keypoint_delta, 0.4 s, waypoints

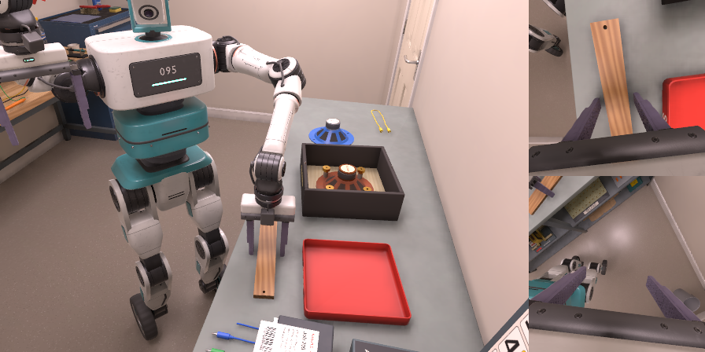R -441 357 700, 0 100 0, -82 0 -57, 128. L 18 703 705, 0 100 0, 100 0 -5, 70. Base. Camera 717, 1 55 83, 100 -2 0

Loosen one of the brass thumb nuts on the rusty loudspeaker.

R500500500 L505412506461501487538501510 B500500500
